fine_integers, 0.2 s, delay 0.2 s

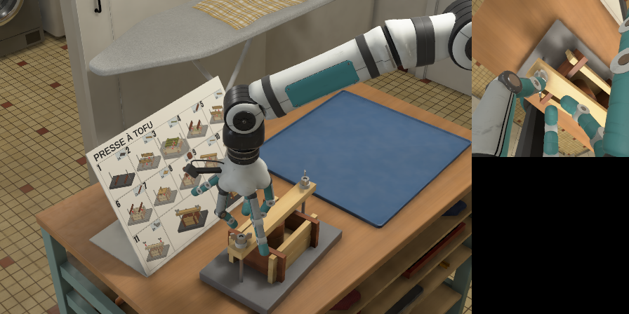R 616 395 192, 1 0 -100, -31 -95 0, 28, tips 0 -23 147, 110 -36 131, 13 17 146, -12 19 146, -108 -36 133. Base. Camera 41 1257 1086, 46 -67 -59, -83 -56 -1
61598,39463,19184,31022,-4854,122,2848,0,-2323,14690,11038,-3585,13148,1260,1739,14629,-1191,1852,14646,-10803,-3552,13343,0,0,0

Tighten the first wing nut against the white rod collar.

61107,33590,20355,31082,4287,31,3021,0,-2317,14672,11386,-3683,12795,1356,1847,14641,-1378,1887,14669,-11229,-3696,12914,5,6,1
